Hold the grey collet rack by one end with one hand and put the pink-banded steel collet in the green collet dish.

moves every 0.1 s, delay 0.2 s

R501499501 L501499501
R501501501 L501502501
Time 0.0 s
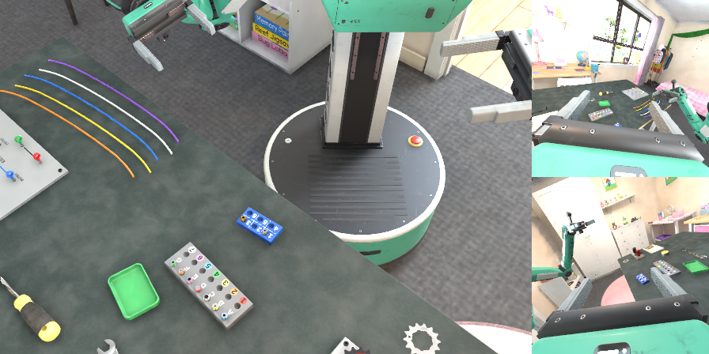C553 R458660444562507422422518440110e459713551 L557620378401506490490496599110e661687420

R501508501e499508500 L501508501e500509500
R500516501e499518499 L501516501e499517499
R500522501e500523499 L500522501e500523500
R501526501e504523500 L500526501e500525503
R501524501e503522501 L501524502e500524502
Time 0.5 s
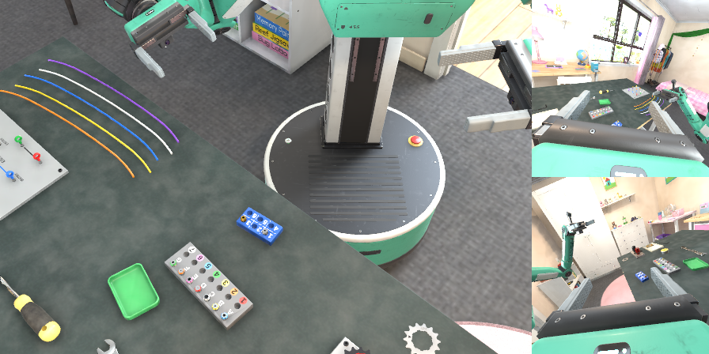C553 R458665444562507422422518440110e460717551 L557625378401507490490496599110e661691420

R501520501e500521500 L501520501e500521500
R500519501e498520500 L501518501e500520499
R500520501e499521500 L501520501e500521500
R501518501e498520499 L501518501e500520499
R501513501e494518499 L500513501e499516497
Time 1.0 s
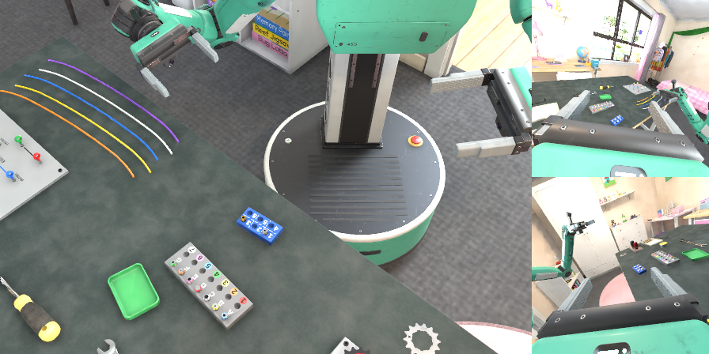C553 R458678444562507422422518440110e461729552 L557638378401507490490496599110e661703421

Re494510499 L500505501e499509497
hold
R501499501
hold
hold
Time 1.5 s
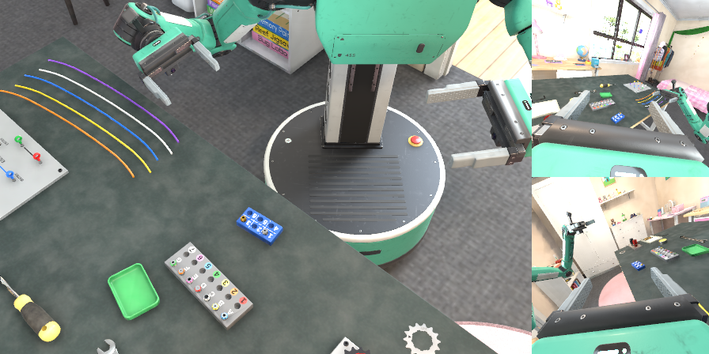C553 R458682444562507422422518440110e459736551 L557642378401506490490496599110e660709420

R500500487502499503500 L489508496499502497500
R499500473505498507497 L477517490499504494497
R498501461507498509500 L466523485499506492500
R498501456508498510496 L463525483498506491494
R499501454509497512500 L461526483498507490500
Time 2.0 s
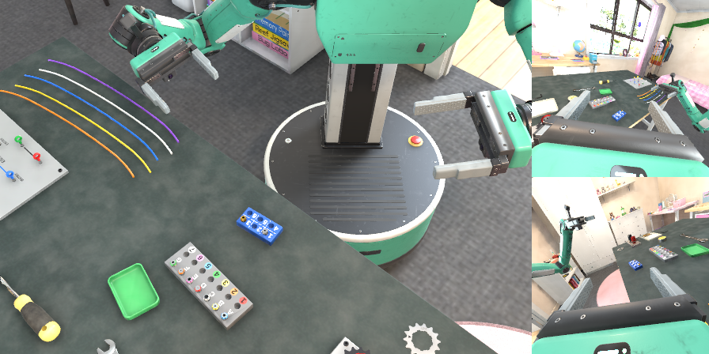C553 R457683436563515424422516439107e451733548 L550647375401512494494498600107e657708418

R498501453509497512496 L461527482498507490497
R498500452509497512500 L460527482498507490500
R498500452508498512496e448445458 L461528482498506489496
R498500452508498512500 L461527482498506489500
R498500452509498512496 L461527481497506490496
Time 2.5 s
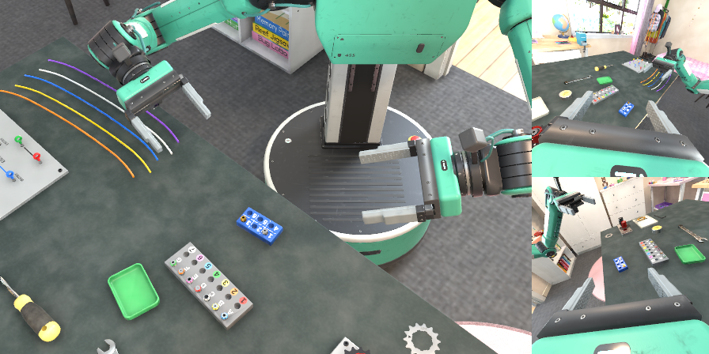C553 R456684411562540432423510437095e420714529 L528662365405530507508501600096e641702410

R498500452509497512500 L461527481497507490500
R499501453509497512497 L463527482498506490497
R498503456508498511500 L466525484498506490500
R497504461507499510500 L469524486498505491500
R498507463507498510500e508411453 L469524488498505492500
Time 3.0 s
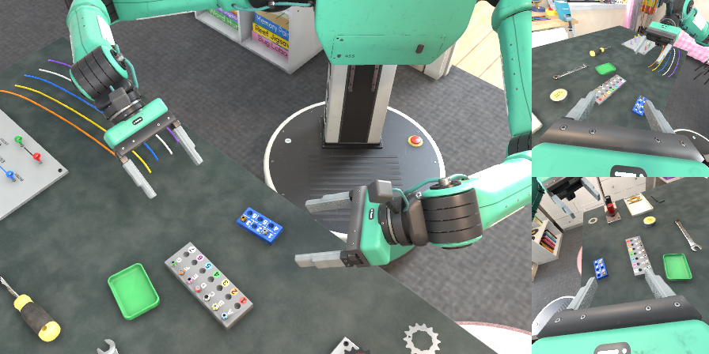C553 R455685385554563444426505433089e400675505 L507678355414548517521502598089e620691403

R501513463507498510500e516428447 L468528489498505491500
R505520469507498509500e519450448 L472529493498505491500
R506524481505498508500 L479529499498504492500
R507522491503499506500 L486523503498503495500
R506517497502499503500 L491516505
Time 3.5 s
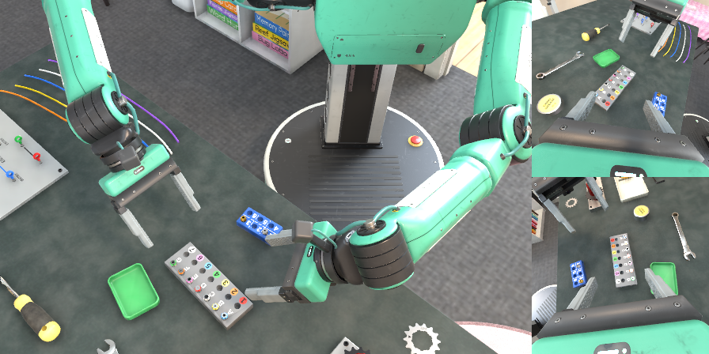C553 R455693366544578456428502431089e404634481 L490693350425561525532500595089e595678404

R504510498 L495510504
hold
hold
hold
hold
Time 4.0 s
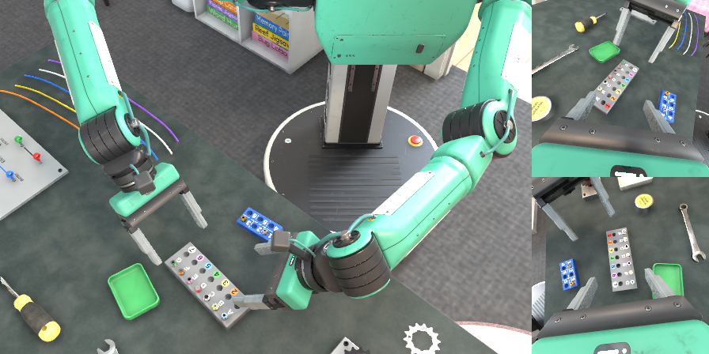C553 R457700364542581459429501430089e407630473 L486700351428564526534500594089e588676406

R501499501
hold
R502498502 L502498503
hold
L502498502
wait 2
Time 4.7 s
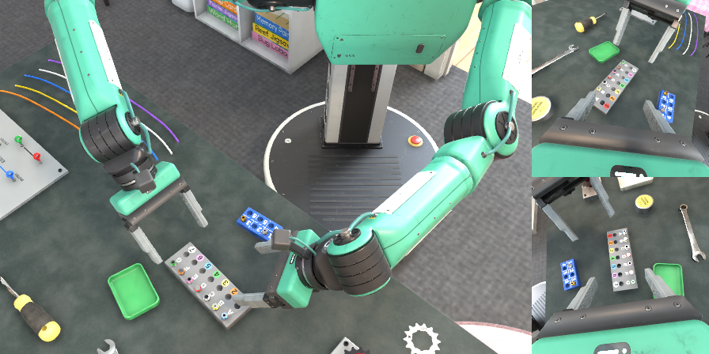C553 R457699364542581458429500430089e407630473 L486699351428564526533500594089e589677406

R502506499500501501495
R504515496500501501490
R505521495
R504523496500500500497
R503521498
R502517499
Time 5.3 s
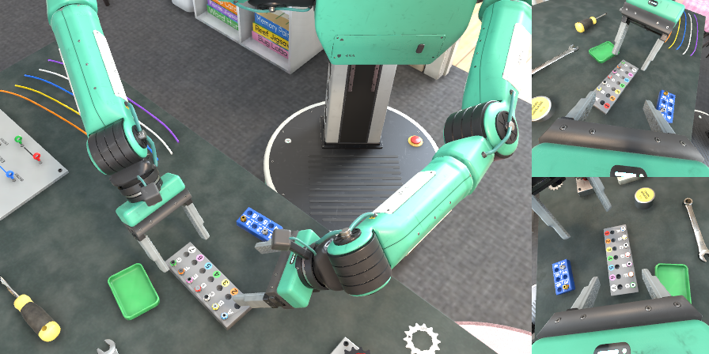C553 R459706362541581458428500430075e408630470 L486699351428564526533500594089e589677406

R502512499
R502509500
R502504501
hold
hold
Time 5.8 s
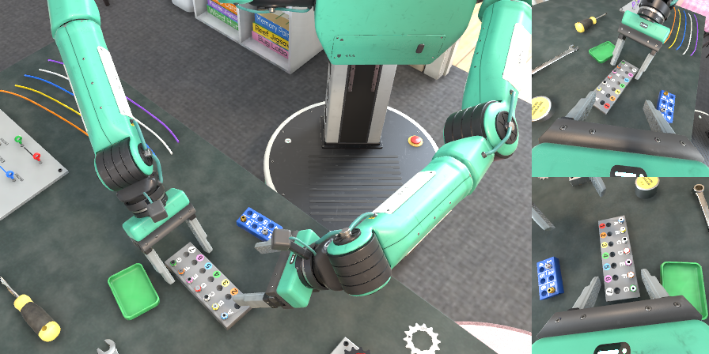C553 R459715361541581458428500430076e409632465 L486699351428564526533500594089e589677406

R501499501499500500468
hold
hold
hold
hold
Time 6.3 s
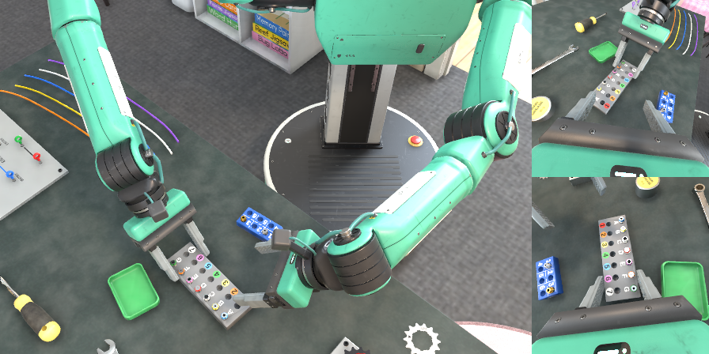C553 R459715361541581458428500430059e409632466 L486699351428564526533500594089e589677406

hold
R499498500500492500500
R497498500500484500500
R496498500500481500500e501511490
R496499501500481500500e505502487
R497498501500481500500e509495483
R497498500500482500516e511493481
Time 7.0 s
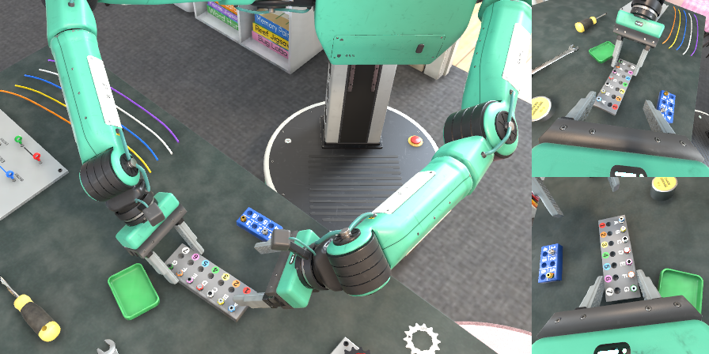C553 R458715361549581468446500416059e408636464 L486699351428564526533500594089e589677406

R498498500500488500500
hold
hold
hold
R501499501
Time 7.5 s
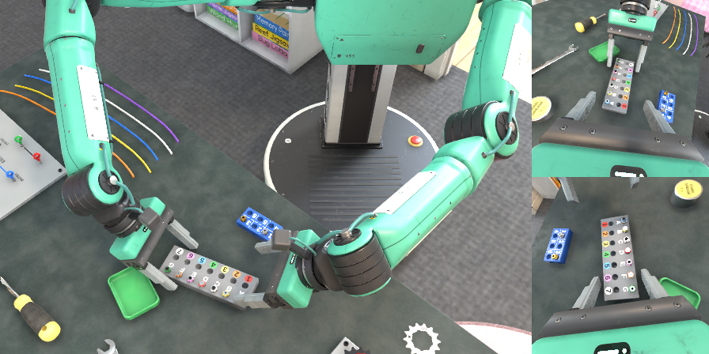C553 R457715361555581479465500406075e412634458 L486699351428564526533500594089e589677406

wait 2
R501491501 L499505502500500500497
R501484501 L497511502500500500495
R501481500500503500500 L495515502
R501484500500507500491 L495515502
R502487498499511500500 L496516503500501500500
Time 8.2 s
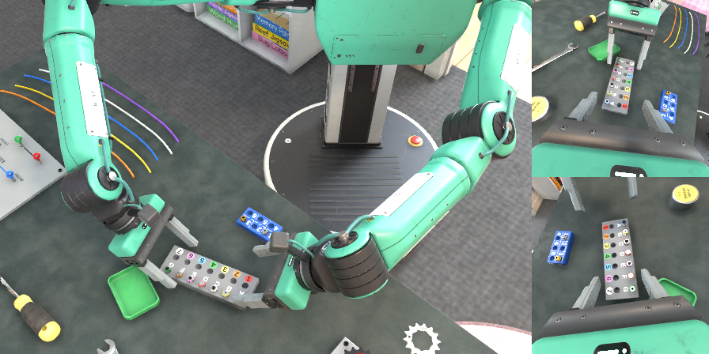C553 R457712361555581479464500407075e411633459 L485702351428564526533500594084e587678407

R503490496500513500488 L498515502
R504493494500514500500 L499513502
R505497492500514500488 L500511502
R506500492500514500500 L500508502
R506500492499514500489 L500505502499500500479
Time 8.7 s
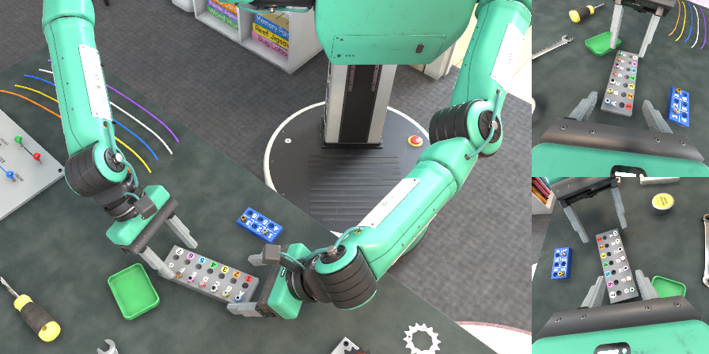C553 R457706359550581468447500415056e412628462 L483711352428564527535500594084e583679409

R505500493499514500500 L501502502
R505500493500514500492 L502500502500500500478
R505500494500510500500
R504500496500506500500
R503500498
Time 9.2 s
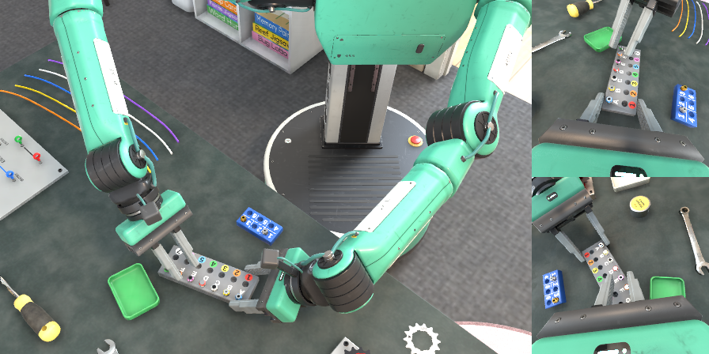C553 R460707354541580456427500432025e416621460 L482714352428564526535500594060e582679410

hold
hold
hold
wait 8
L502498503
hold
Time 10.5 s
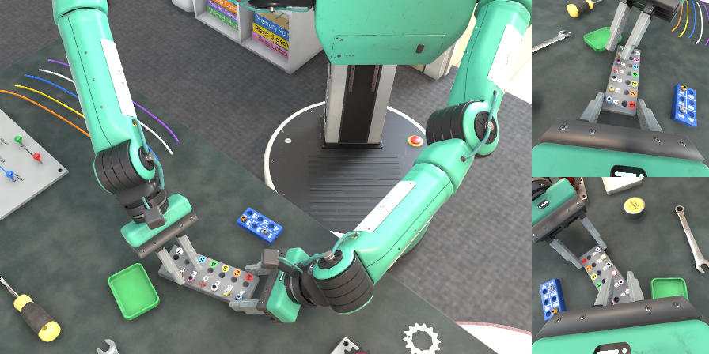C553 R461707353538580454423500436025e418619458 L482714352428564527535500594060e582679410

hold
hold
R501503502500503500500
R501507502500505500497
R502508501
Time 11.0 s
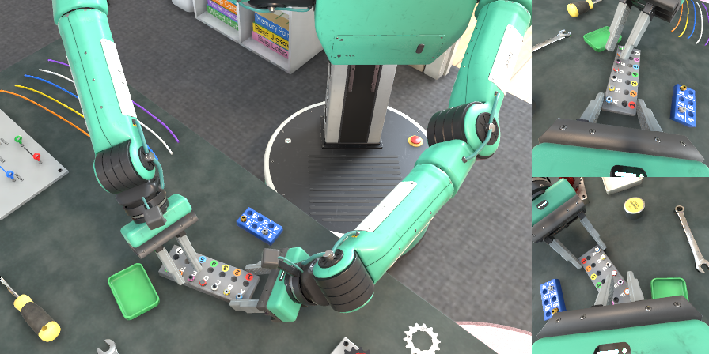C553 R461707353538580454423500436025e418619458 L483714352428564526534500594060e583680409

R502508501
R501506501
R501503501
R501501501
hold
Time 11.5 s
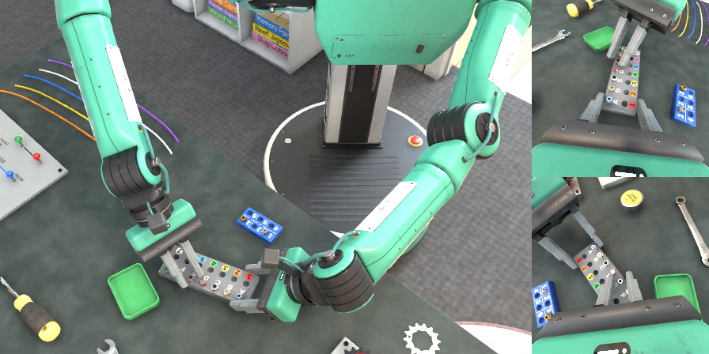C553 R461712353537580453421500439022e419619456 L483714352428564527535500594060e583680409

hold
R501498501500500500478
hold
R501499501
hold
hold
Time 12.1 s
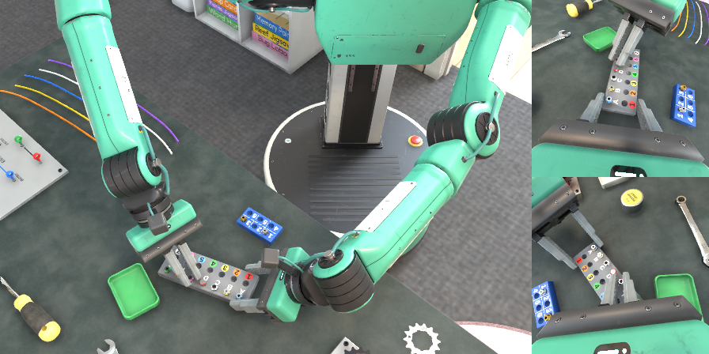C553 R461712353537580453421500439010e419619456 L483714352428564527535500594060e582680409

hold
R500496501
R500492501
R501486501
R500483501499501500500
R494480500500505500500
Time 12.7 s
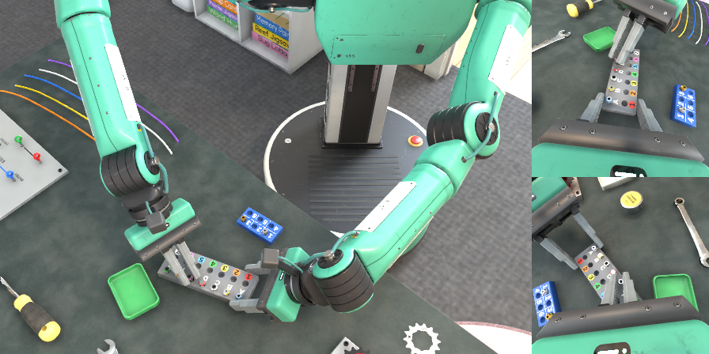C553 R461710353537580453421501439010e418618456 L482714352428564527535500594060e582680409

R486481498500509500500
R475486496500513501500
R465493494500516501500
R460498493500517500500
R461502494500517500500
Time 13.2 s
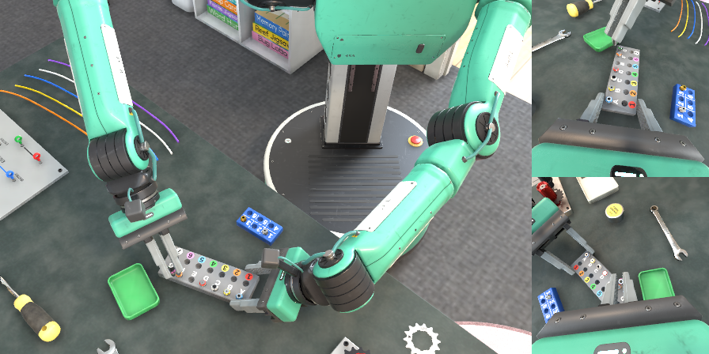C553 R453702351529580447412500452010e420612460 L483714352428564527535500594060e583680409

R467506495500516501500
R476509497500513501500
R487511499500508501500
R495511501500504501500
R500506501500502500500
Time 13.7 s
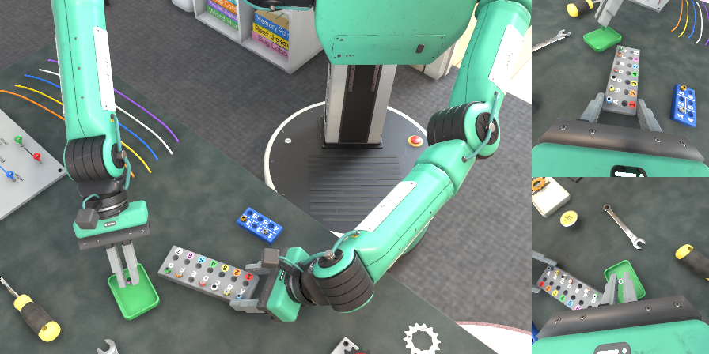C553 R435706348514580442403500477010e424608458 L483714352428564527535500594060e583680409

hold
hold
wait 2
R502502501
R502506501
R502506501
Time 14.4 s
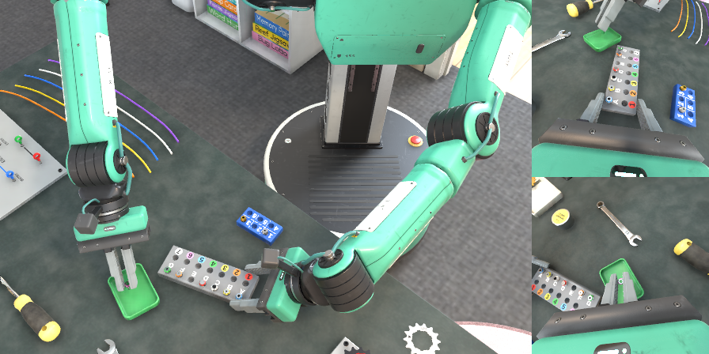C553 R435708348512580442402500480010e425608456 L483714352428564527535500594060e583680409

R501504501
R501503501
R501501501500500500513
R501500501
hold
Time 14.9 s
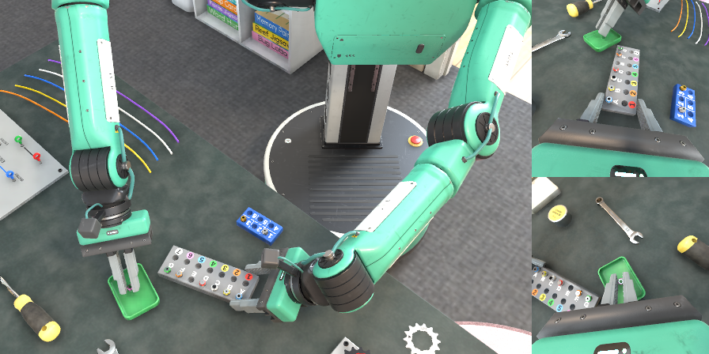C553 R435711348512580442402500480010e425609455 L483714352428564527535500594060e583680409

hold
hold
hold
R501492501 L502498502500500500518
R501486501500500500506
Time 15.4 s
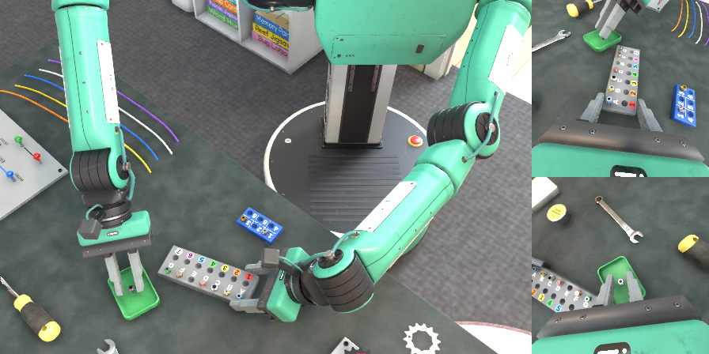C553 R435712348513580442402500480023e425610454 L483714352428564527535500594060e583680409

R501481503
R500479506500500501516
R499475509 L501498501
R499472511500500500509 L502494501
R499472512 L505484501
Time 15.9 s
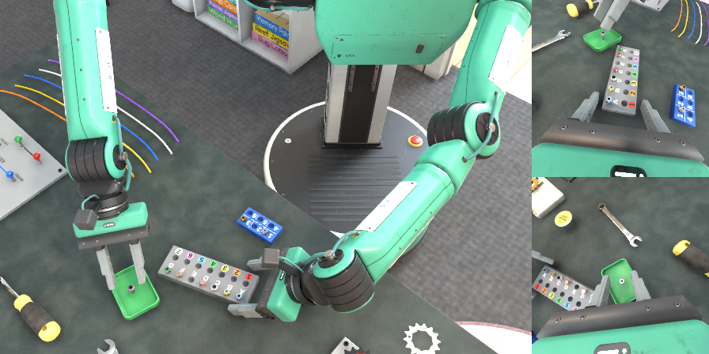C553 R435705349512580442402500480040e425606458 L483714352428564527535500594078e583680409

R499474512500500500507 L509474500500500500508
R499477511 L515468497
R499480510500500500504 L518468496500500500504
R500485508 L518472495
R500489506 L515478497
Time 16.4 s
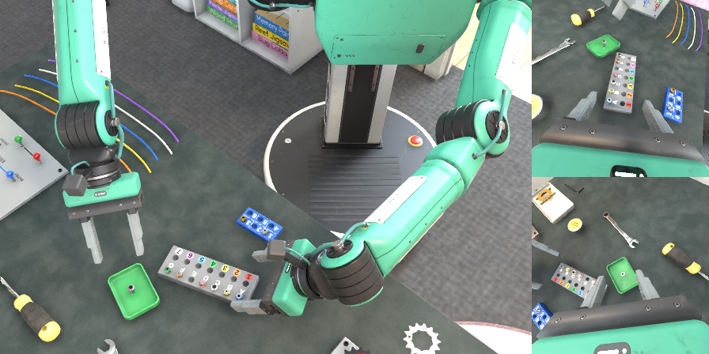C553 R434692355512580441402500480056e425599468 L486704351428564527535500594086e586677407

L509488499
R501497501
hold
R501498501
hold
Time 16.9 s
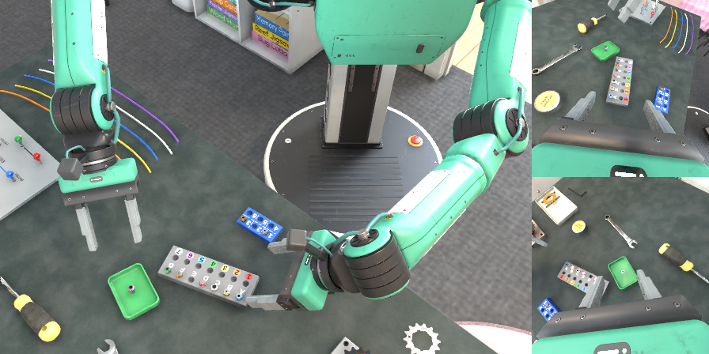C553 R433687357512580441402500480060e425597471 L492695349428564527535500594090e591674405

hold
hold
hold
hold
hold
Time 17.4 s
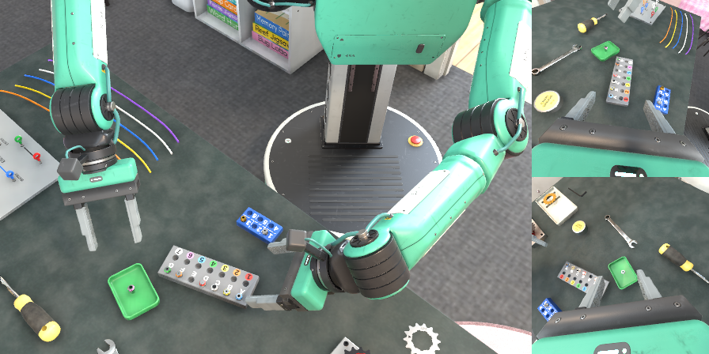C553 R433687357512580441402500480060e425597472 L492696349428564527535500594090e591674405

hold
hold
hold
hold
hold
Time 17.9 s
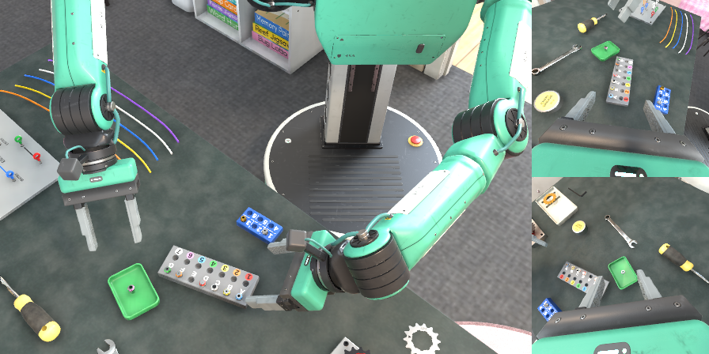C553 R433687357512580441402500480060e425597472 L492696349428564527535500594090e591674405

done
